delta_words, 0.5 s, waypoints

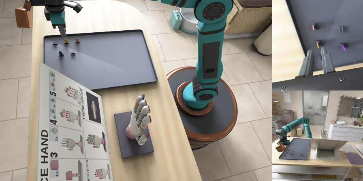R -243 620 599, 0 100 -1, 22 -1 -98, 18. Camera 692, 11 88 47, 99 -12 0

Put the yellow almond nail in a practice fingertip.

R down 39 near 2 tipaway 1
